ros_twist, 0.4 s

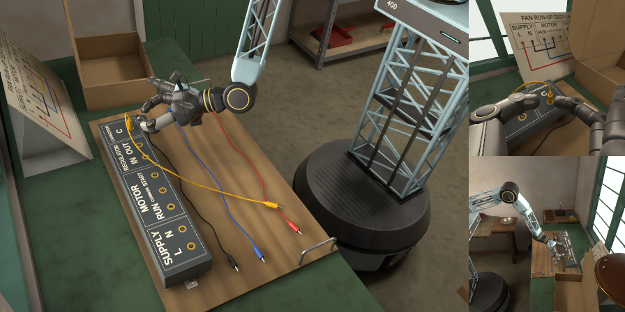R 923 -173 118, 76 -55 -35, -60 -80 -6, 23, tips 0 -24 158, 30 123 158, 0 22 160, -30 125 157. Camera 1213 661 847, -42 -57 -71, -84 53 7

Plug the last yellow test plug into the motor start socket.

twist: {linear: {x: -0.086, y: 0.155, z: 0.013}, angular: {x: 0.82, y: 0.38, z: 0.53}}
gripper: {position: 0.022}
thumb: {thumb_x: 0.000, thumb_y: 0.000, thumb_z: 0.000}
index: {index_x: 0.000, index_y: 0.000, index_z: 0.000}
middle: {middle_x: 0.000, middle_y: 0.000, middle_z: 0.000}
ring: {ring_x: 0.000, ring_y: 0.000, ring_z: 0.000}
